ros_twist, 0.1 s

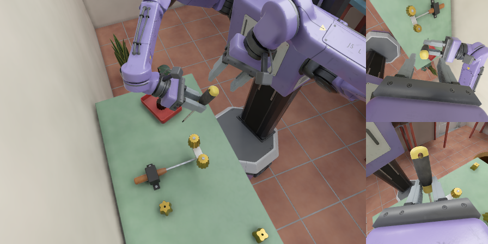R 448 66 247, -64 56 -53, 63 78 6, 27. L 409 106 366, 32 -31 -90, 62 -64 44, 56. Base. Camera 713 376 823, -27 -43 -86, -81 58 -3

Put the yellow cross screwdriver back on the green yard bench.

right_twist: {linear: {x: 0.008, y: -0.029, z: -0.096}, angular: {x: -0.04, y: -0.47, z: 0.53}}
right_gripper: {position: 0.000}
left_twist: {linear: {x: 0.000, y: 0.000, z: 0.000}, angular: {x: 0.00, y: 0.00, z: 0.00}}
left_gripper: {position: 0.056}
cmd_vel: {linear: {x: 0.000, y: 0.000}, angular: {z: 0.00}}
